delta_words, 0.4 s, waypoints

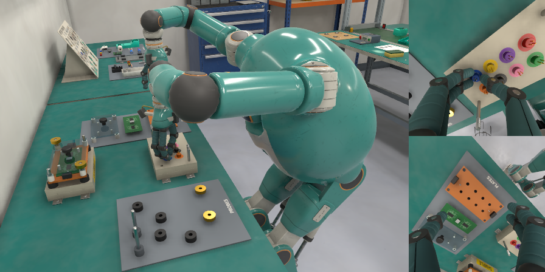R -185 407 1177, 0 100 0, 87 0 -50, 110, tips 0 -64 146, 12 63 147, -12 63 147. L -131 494 845, -3 100 -6, 41 6 91, 10, tips 0 14 145, 12 -13 146, -12 -13 147. Base. Camera 1347, -2 46 89, 100 5 0

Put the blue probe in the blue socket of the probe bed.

R open 1t500500500i500500500m500500500 L up 19 near 4 open 4t500503500i500499500m500499500
